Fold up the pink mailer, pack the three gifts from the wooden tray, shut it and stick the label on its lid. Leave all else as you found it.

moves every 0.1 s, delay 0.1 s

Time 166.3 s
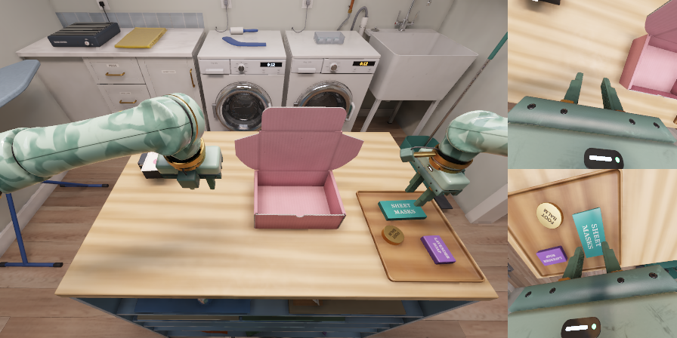C548 R609622330500600500495500600034e630539266 L474601323500597525600500500034e405556289 E500547

R500500500
hold
R500501500500500500538
R499512499
R498526500
R499530500
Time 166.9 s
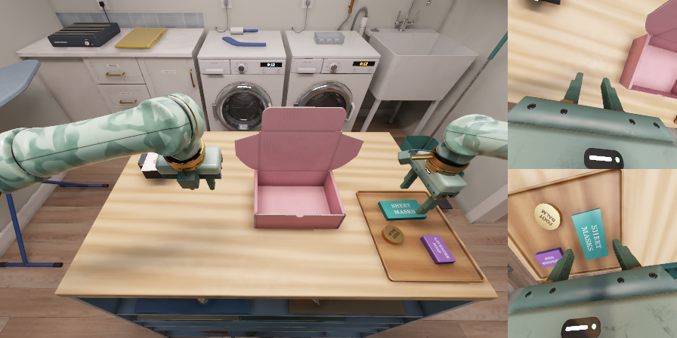C548 R608626330500600500495500600072e630540267 L474601323500597525600500500034e404557290 E500547

R500526500e495507506
R500519499
R500512500
R499506500
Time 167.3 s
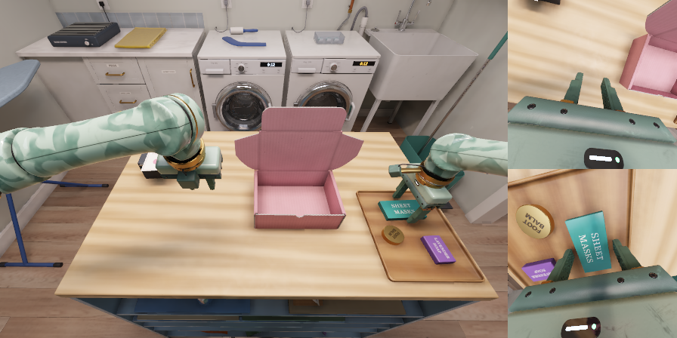C548 R608636330500600500495500600072e627544270 L474601322500597525600500500034e404556289 E500547

R500502499
hold
hold
R500499500501501500497
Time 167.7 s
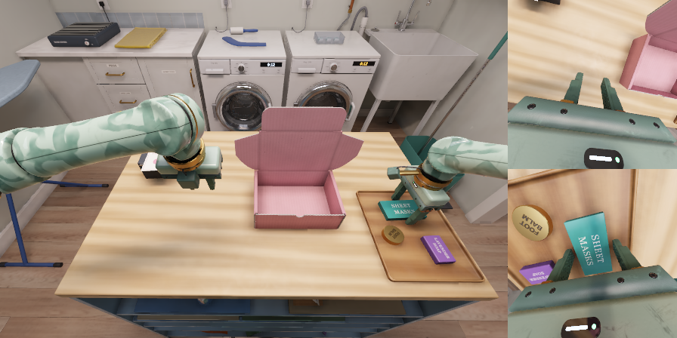C548 R608637330500600500495500600072e627545270 L474601322500597525600500500034e404556289 E500547

hold
R500499500500500500497
hold
R499500500500500500497
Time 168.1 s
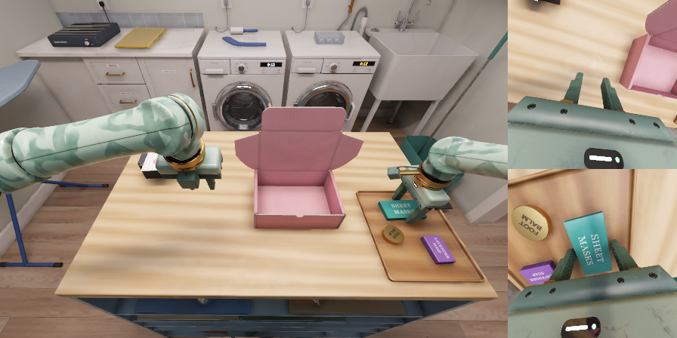C548 R608637330500600500495500600066e627545270 L474601322500597525600500500034e404557289 E500547

hold
R500500499500500500497
hold
R500499499500500500497
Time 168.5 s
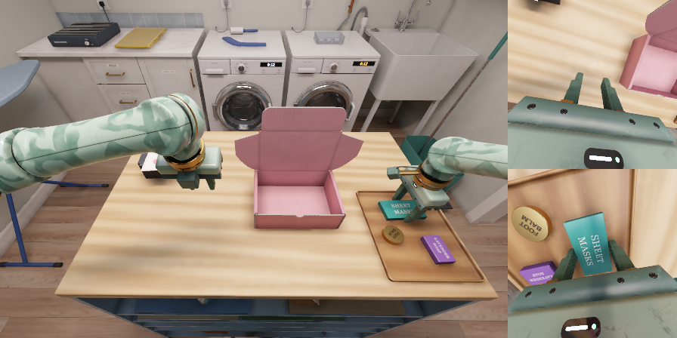C548 R608637330500600500495500600060e627545270 L474601322500597525600500500034e404557289 E500547

hold
R500499500500500500497
hold
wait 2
R499472499
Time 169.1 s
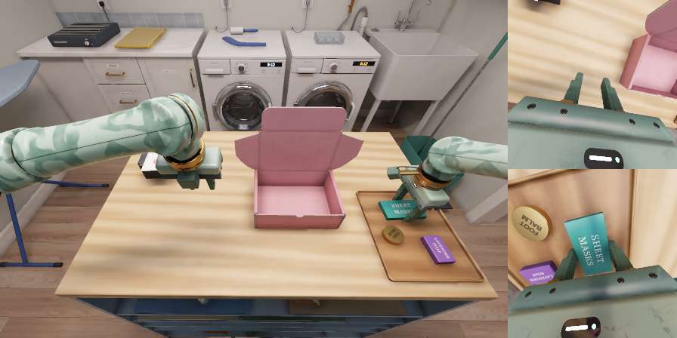C548 R608637330500600500495500600057e627545270 L474601322500597525600500500034e404556289 E500547

R496446500500502500500
R487446500500510500500
R477461500500521500500
R470477501500533501500e494484508
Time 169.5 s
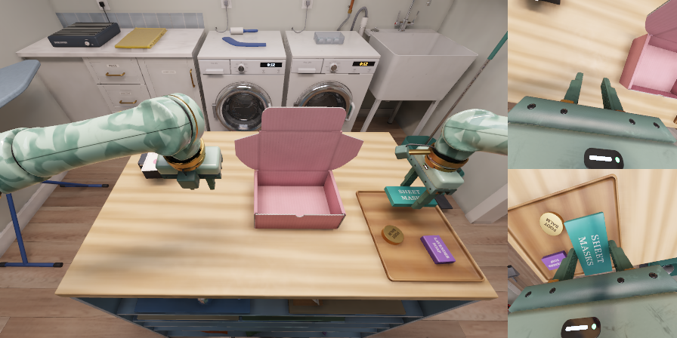C548 R604619330500600501506499600057e629539267 L474601323500597525600500500034e404557290 E500547

R467488502500542501500e489483514
R463493501500546501500e487487516
R460495501500547500500e486494517
R459497501500547501500e484497519
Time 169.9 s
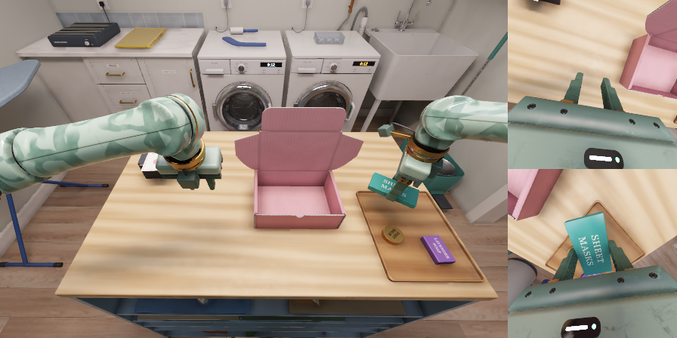C548 R592615331500600501556499583057e626532272 L474601323500597525600500500034e404557289 E500547

R459497502500547501500e481492520
R457497502500545501500
R453498502500539501500e475497523
R445500503500525501500
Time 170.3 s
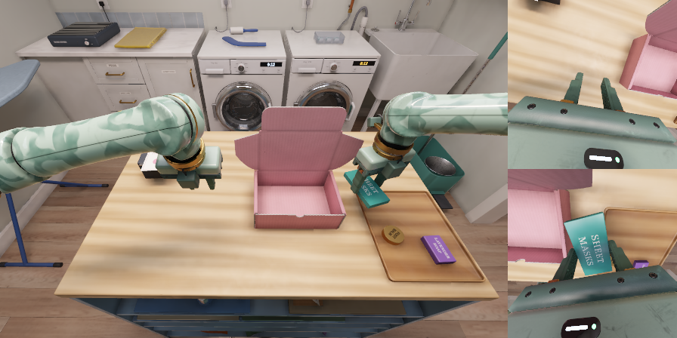C548 R574613331500600500596499529057e617529280 L474601322500597525600500500034e404556289 E500547

R438502504500511500500
R434502504500505500500
R433503504500503501500
R434503504500503501500
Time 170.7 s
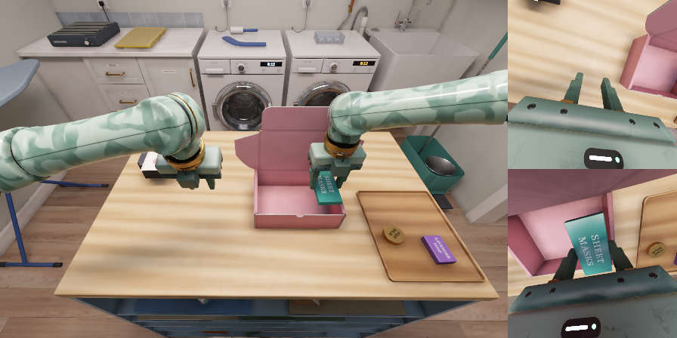C548 R545614333501600500600499504057e600528292 L474601322500597525600500500034e405556289 E500547

R439502504500503501500
R461501502
R486500501
hold
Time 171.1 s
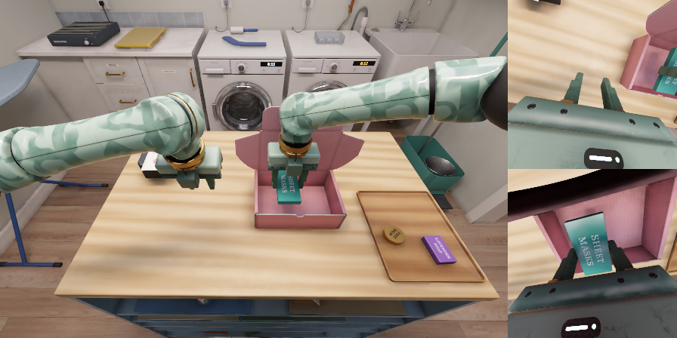C548 R524615334500600499600500500057e581530300 L475601322500597525600500500034e405556289 E500547

hold
hold
hold
R500519500
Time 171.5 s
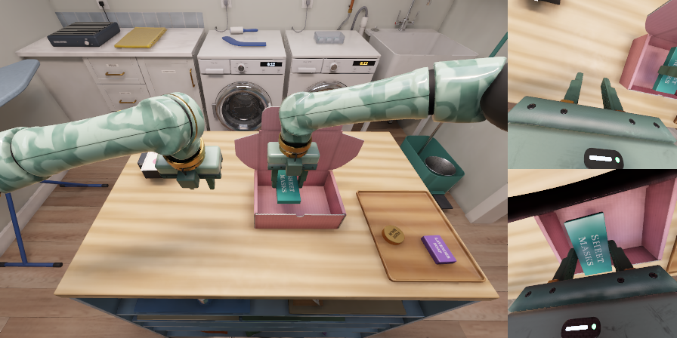C548 R524615334500600500600500501057e581530300 L474601322500597525600500500034e404556289 E500547

R501539500501501500500
R501545499
R500538500500500500500
R500528499
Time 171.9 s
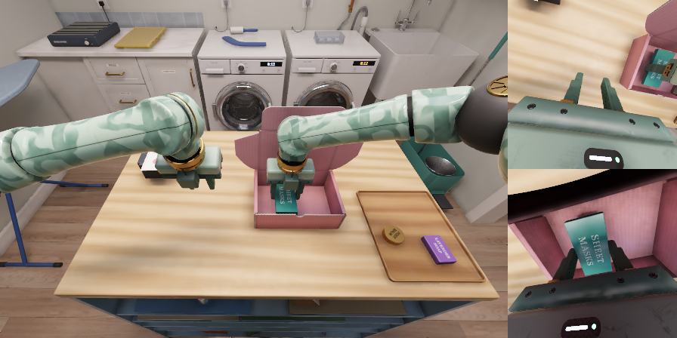C548 R524630334500600500600500500057e579539301 L474601322500597525600500500034e404556289 E500547

R500518499
R500509499
hold
hold
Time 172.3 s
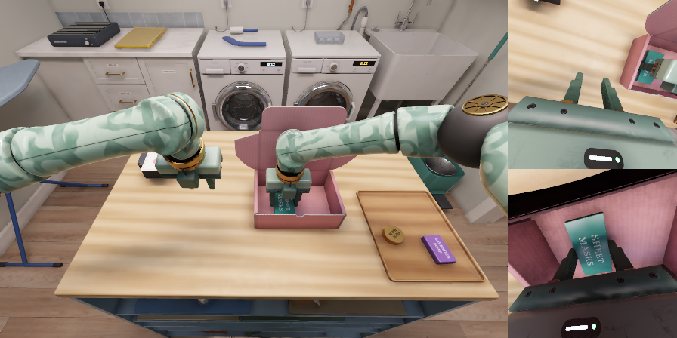C548 R524637334500600500600500500057e577545301 L474601322500597525600500500034e404556289 E500547

R500499500500500500511
hold
R500498500
R500496499
R500486499e501487500
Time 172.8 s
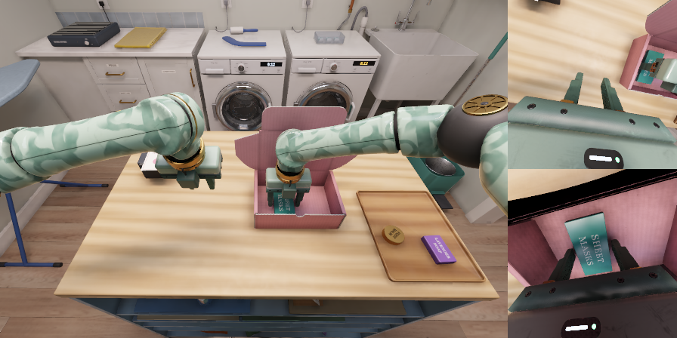C548 R524637334500600500600500500068e577545301 L474601322500597525600500500034e404556289 E500547

R501474499
R505457500
R514447499
R534458497
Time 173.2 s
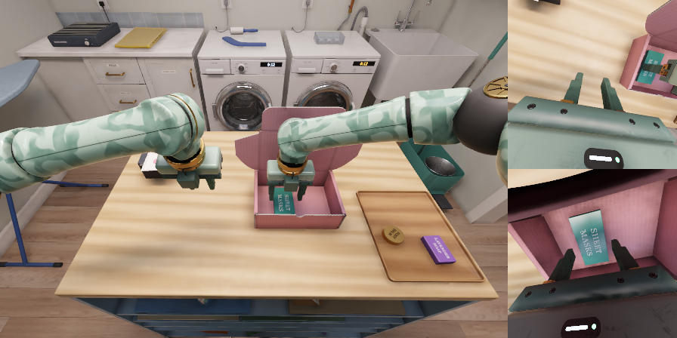C548 R525627334500600500600500500068e580537301 L474601322500597525600500500034e405556289 E500547

R554477495
R565490494
R568495494
R567497492e548499470
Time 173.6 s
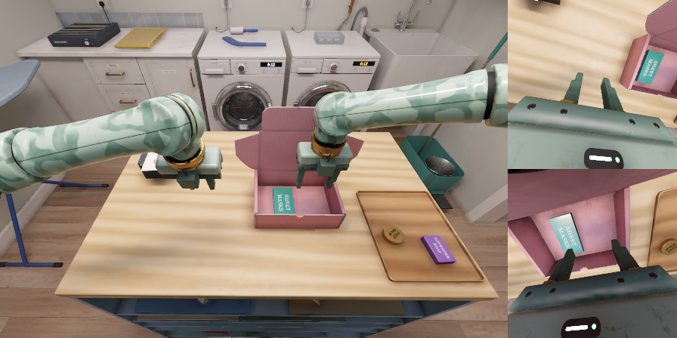C548 R545614333500600500600500500068e598529293 L474601322500597525600500500034e404556289 E500547

R566499489e544498467
R564503480500499499500
R561507472500498499500e543512458
R558510466499497499500e541519453
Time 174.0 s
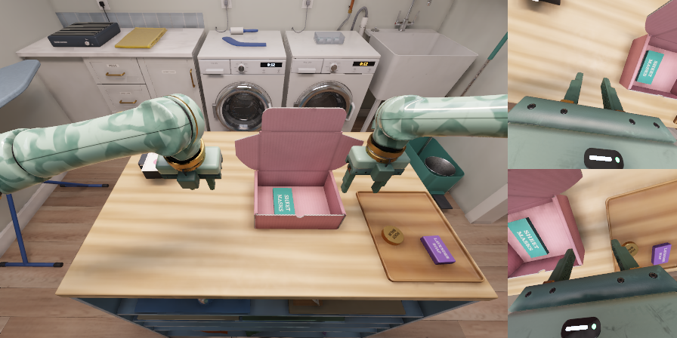C548 R573614328500600501600500501068e619530279 L474601323500597525600500500034e405557289 E500547

R556510465499497500500
R556510465500497500500
R556511463500497499500
R555511463500497499500
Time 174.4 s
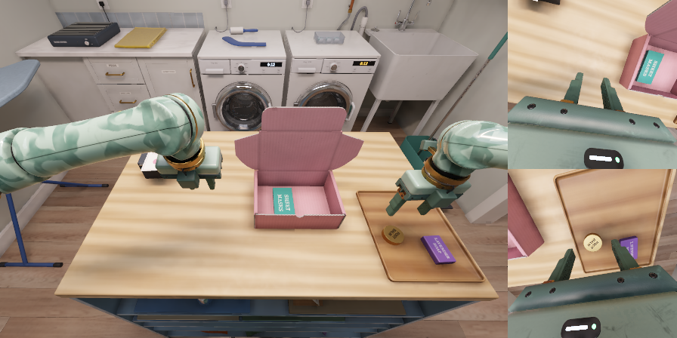C548 R597618314499600500600501505068e635536257 L474601322500597525600500500034e404556289 E500547

R551510466499497499500
R533506479
R512502493
hold
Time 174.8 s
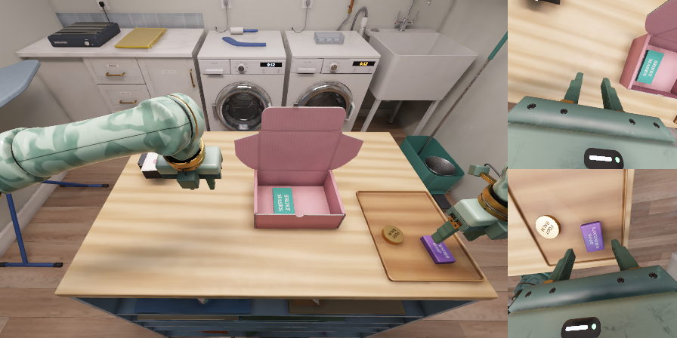C548 R617622301500600500600500509068e641541237 L474601323500597525600500500034e404557290 E500547

hold
R498515500500502500490
R497529500500503500500
R498531501
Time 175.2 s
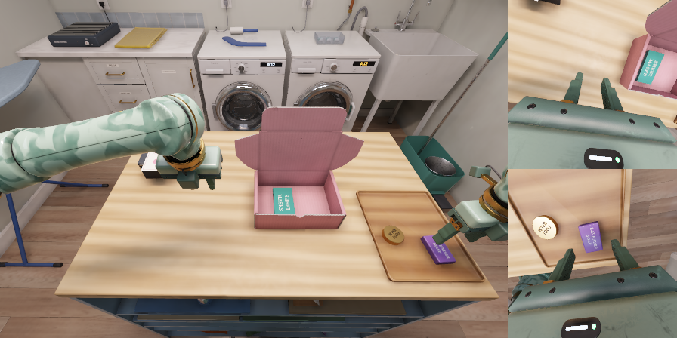C548 R618625301500600500600500508058e641541238 L474601322500597525600500500034e404556290 E500547

R499524501
R500516500
R500511499501500500500
R500506499
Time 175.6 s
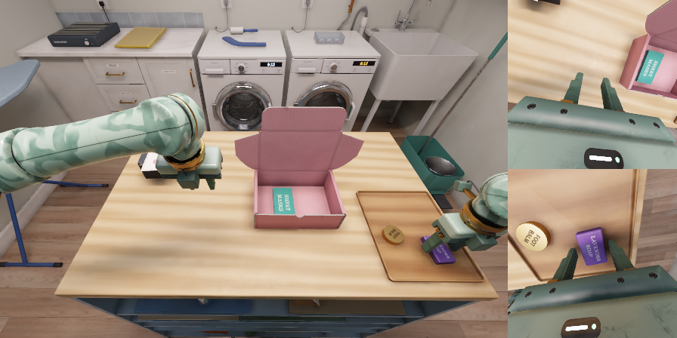C548 R617635301500600499600500506058e640543243 L474601322500597525600500500034e404556289 E500547

hold
hold
hold
R500499500500500500496
hold
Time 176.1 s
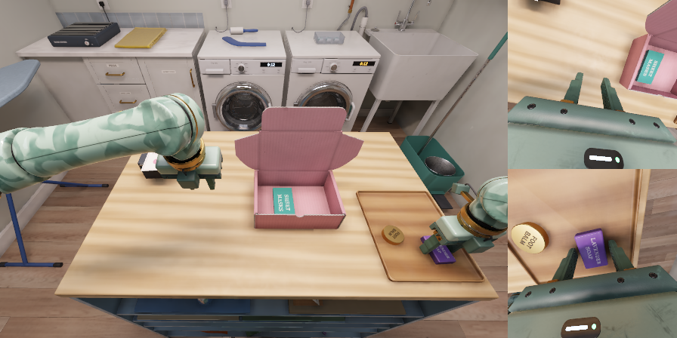C548 R617637301500600500600500506058e640543244 L474601322500597525600500500034e404556289 E500547

R500499500500500500496
hold
R500500499500500500496
hold
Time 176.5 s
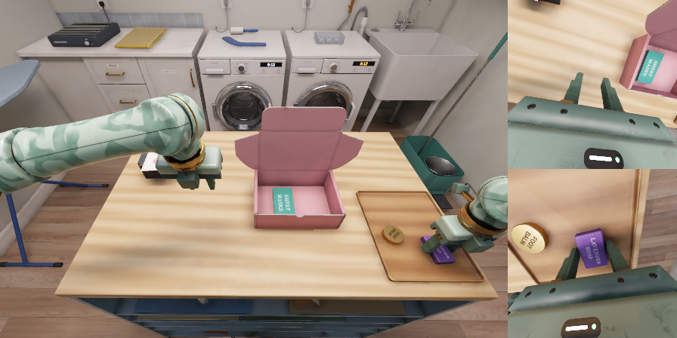C548 R617637301500600500600500506050e639543244 L474601322500597525600500500034e404556289 E500547

R500500500500500500496
hold
R499499500500500500496
hold
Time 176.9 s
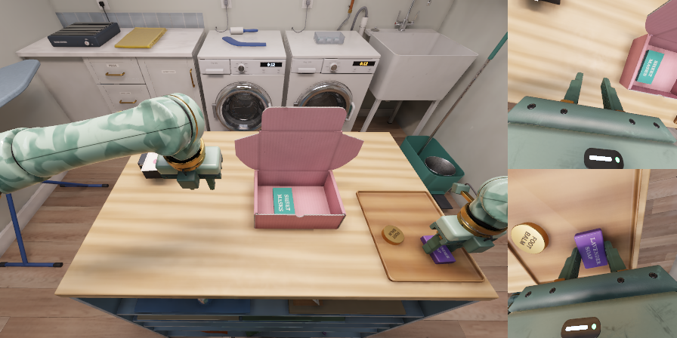C548 R617637301500600500600500506044e639543244 L474601322500597525600500500034e404556289 E500547

hold
hold
R499472500
R496446502
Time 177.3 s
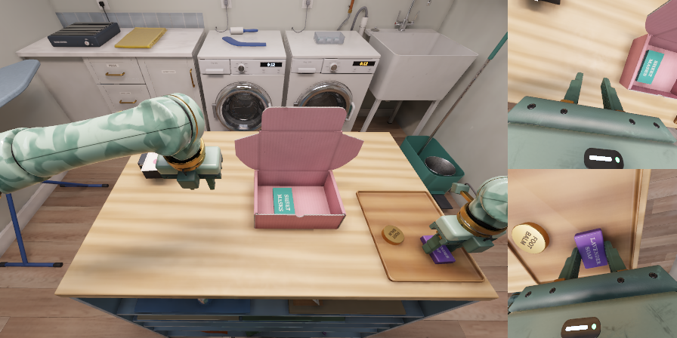C548 R617637301500600500600500506043e639543244 L474601322500597525600500500034e404556289 E500547

R481445510500501500500
R465458521500502500500
R453475531
R446489536499502500500
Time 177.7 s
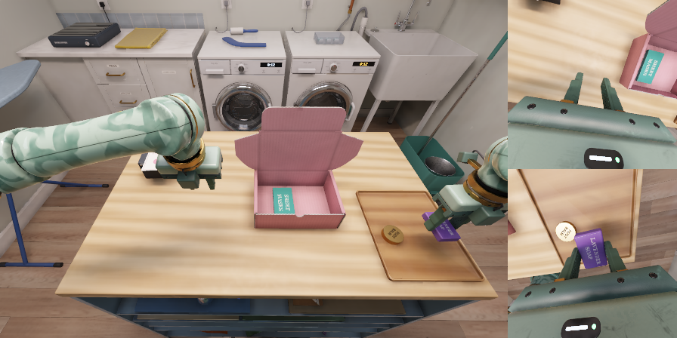C548 R607616308501600501600499505043e640540244 L474601323500597525600500500034e404557290 E500547

R444495537
R444496536501502501500
R443497534501502501500
R442498532501502501500
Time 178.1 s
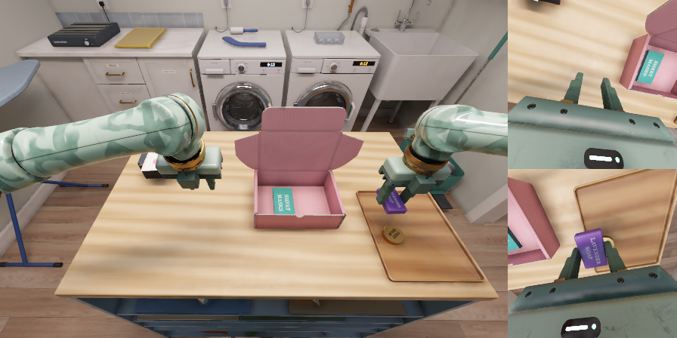C548 R586614321501600499600499502043e629536267 L474601322500597525600500500034e404556289 E500547

R439499529
R437501524501501500500
R436504519e449500537
R440505516e451500530
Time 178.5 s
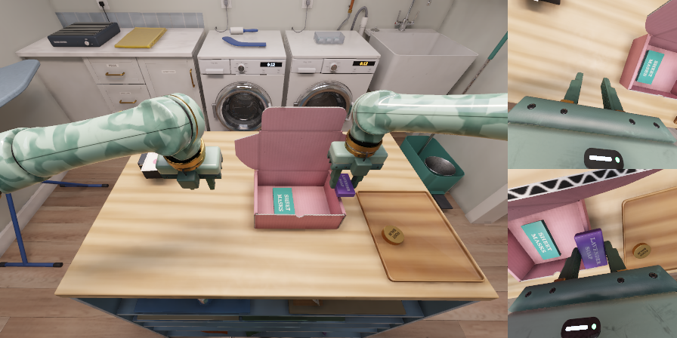C548 R556614334501600499600499500043e610535287 L474601322500597525600500500034e404556289 E500547

R463503509e471503516
R487501503e490501505
Re500500500
hold
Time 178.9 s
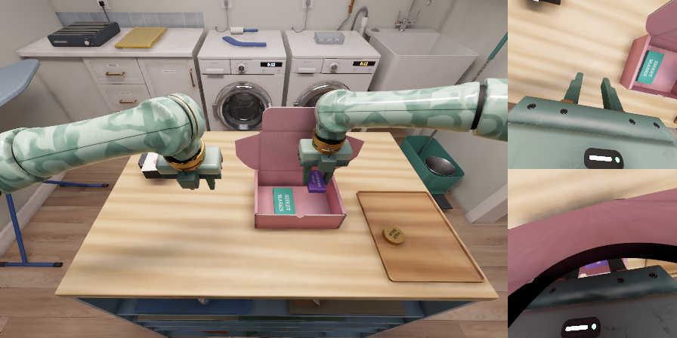C548 R543616338500600500600500500043e597536295 L474601322500597525600500500034e405557289 E500547

R501503500
R500518507
R501535512
R501542510
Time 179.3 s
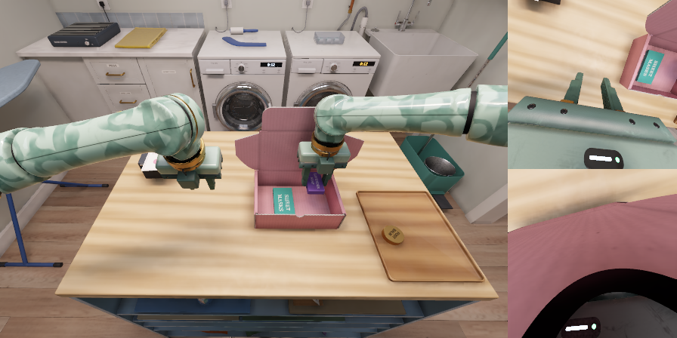C548 R543621340500600500600500500043e596538296 L474601322500597525600500500034e405557290 E500547

R501540505
R500530501
R500519499
R501509499
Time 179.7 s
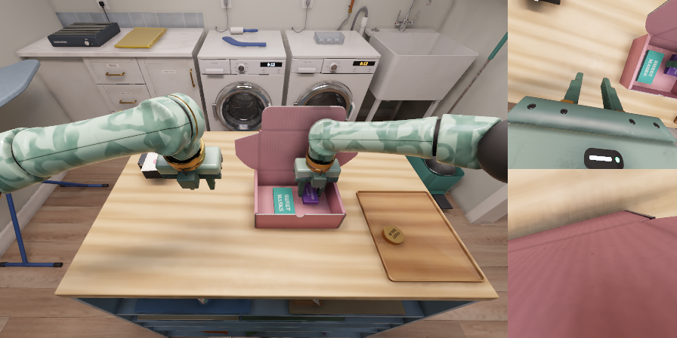C548 R543636342500600500600500500043e591549297 L474601322500597525600500500034e404556289 E500547

hold
R500499500
hold
R500499500500500500511
R500499500
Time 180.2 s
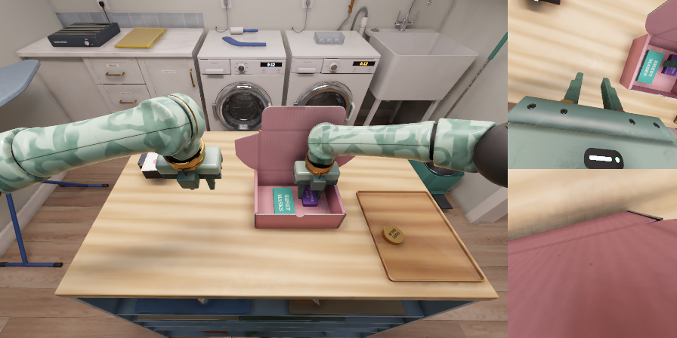C548 R543638341500600500600500500043e591550297 L474601322500597525600500500034e404556289 E500547

hold
R500498500
R500496499
R500486499
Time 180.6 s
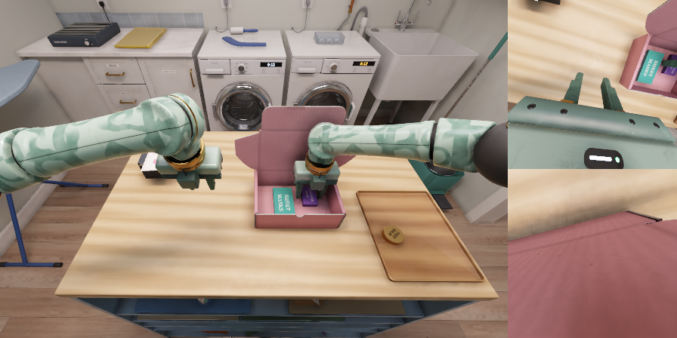C548 R543637342500600500600500500054e591550297 L474601322500597525600500500034e404556289 E500547

R501474498
R504457492
R511448485e524464490
R532458481e536469481
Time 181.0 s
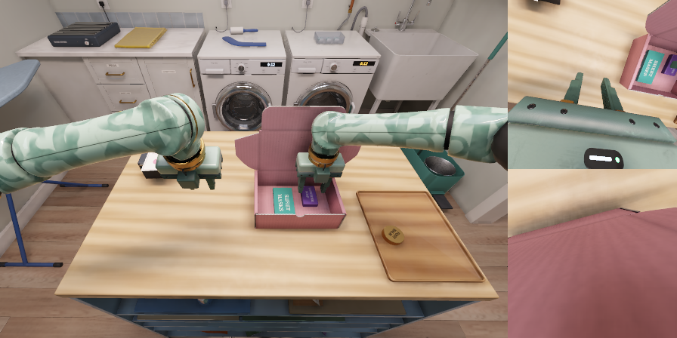C548 R544629341500600500600500500054e595543296 L474601322500597525600500500034e404556289 E500547

R552476480
R562491478
R562500475
R558508468
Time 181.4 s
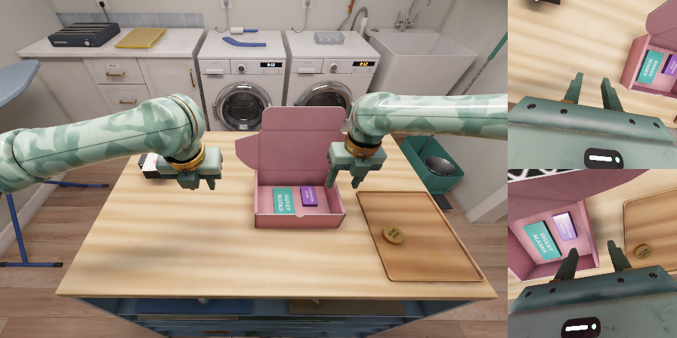C548 R563614332500600501600500500054e613535285 L474601323500597525600500500034e404557289 E500547

R553515460
R550518457
R546518459
R529511474
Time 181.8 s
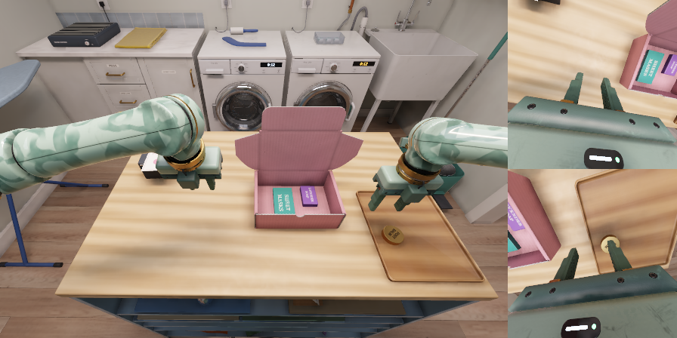C548 R586619317500600501600500500054e631539265 L474601323500597525600500500034e404557289 E500547

hold
R500500500
hold
hold
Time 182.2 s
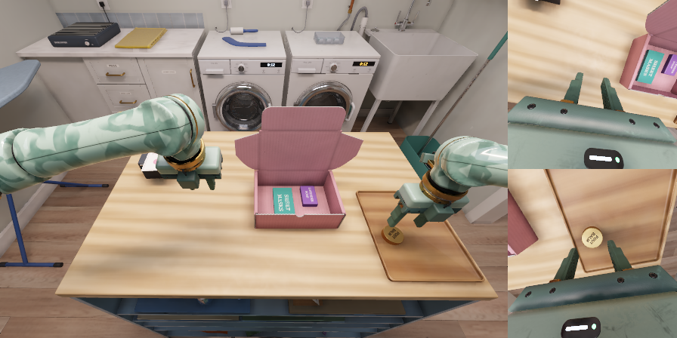C548 R594622311500600500600500500054e635540257 L474601322500597525600500500034e405557289 E500547

hold
R500515499500500500508
R499529499
R500531498
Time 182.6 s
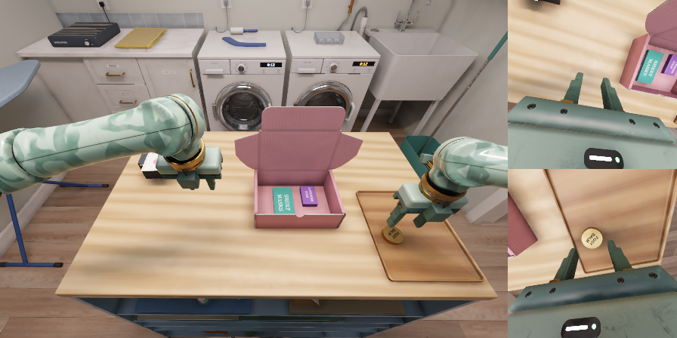C548 R594625311500600500600500500056e635541258 L474601323500597525600500500034e404557290 E500547

R500524499
R500517499
R500512499
R500506500
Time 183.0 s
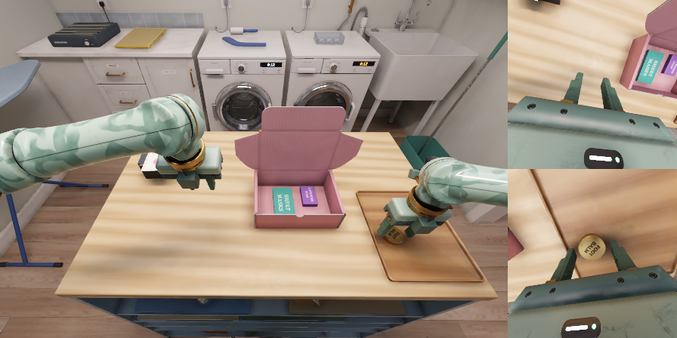C548 R594636310500600500600500500062e633545261 L474601323500597525600500500034e404557289 E500547

hold
hold
hold
R500499499500499500496
hold
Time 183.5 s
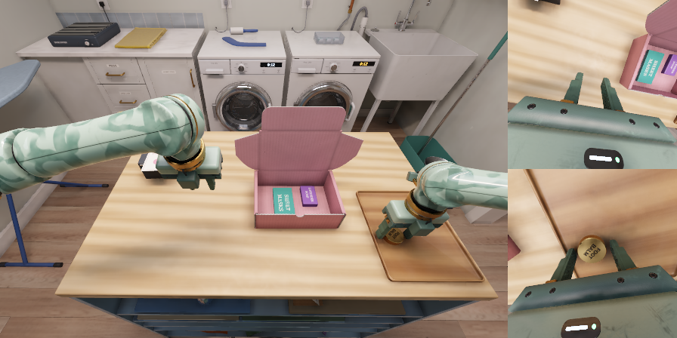C548 R594638311500600500600500500062e633546261 L474601323500597525600500500034e404557289 E500547

hold
R500500500500501500496
hold
R500499500500500500496
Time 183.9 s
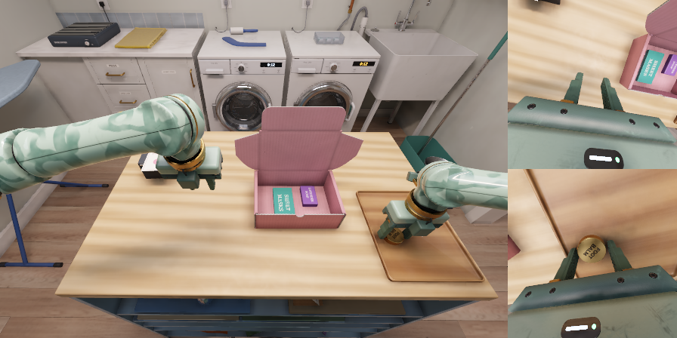C548 R594638310500600500600500500054e633546261 L474601323500597525600500500034e404557289 E500547

hold
R499499499500500500496
R499500499
R500500500500500500496
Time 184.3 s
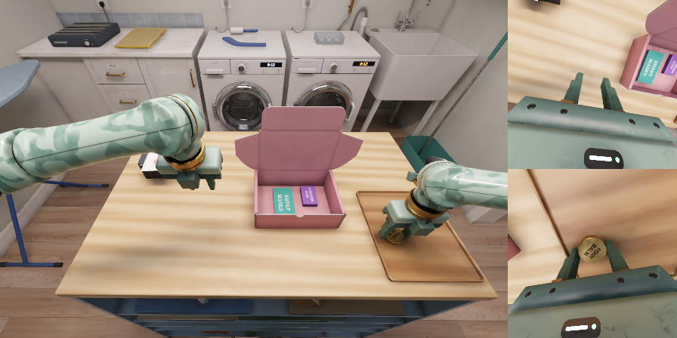C548 R593638310500600500600500500048e633546261 L474601323500597525600500500034e404557289 E500547

hold
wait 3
R499471500e504487494
R496445503e507478489
R482443514e496478508
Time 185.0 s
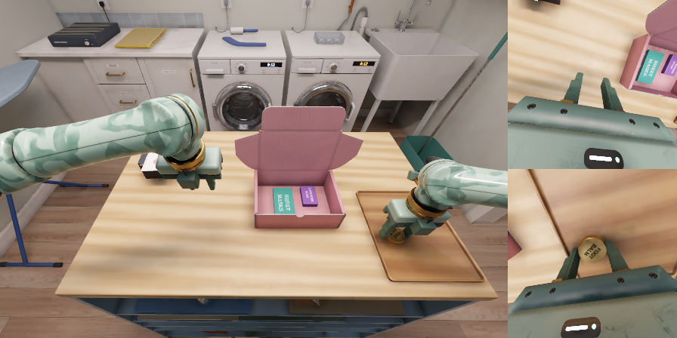C548 R593633311500600500600500500048e633544260 L474601322500597525600500500034e404557289 E500547

R467457528
R454474538
R447488540
R440496531
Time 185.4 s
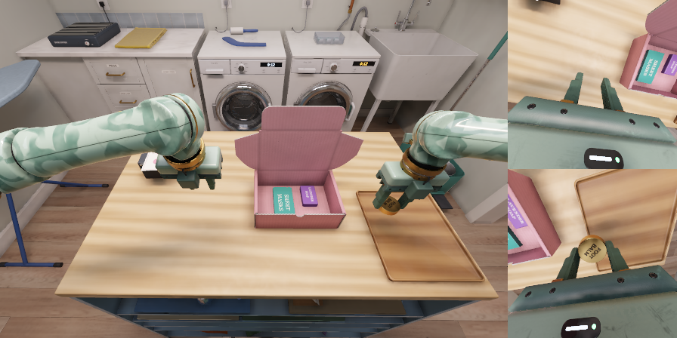C548 R581614321500600500600500500048e627535270 L474601322500597525600500500034e404556289 E500547

R435500519501500501500
R432503508
R436504500
R459503498
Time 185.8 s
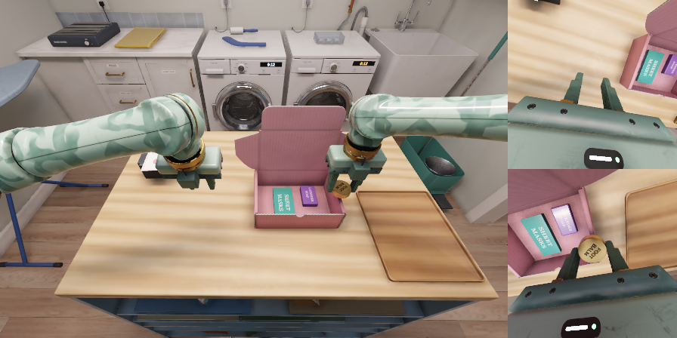C548 R554614330500600499600500500048e608535288 L474601322500597525600500500034e404556289 E500547

hold
R500500499
hold
hold
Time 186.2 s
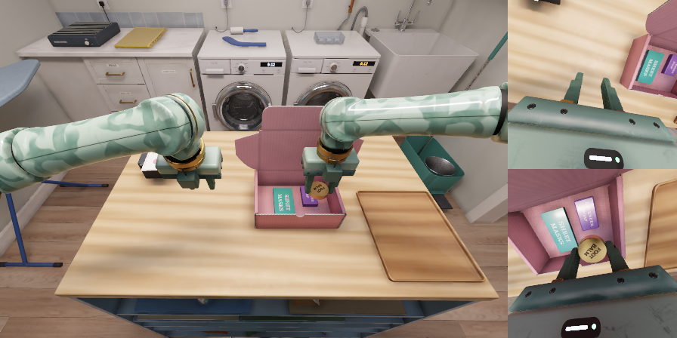C548 R544615330500600500600500500048e601535293 L474601322500597525600500500034e404556289 E500547

hold
R499519493
R499538487
R500544489
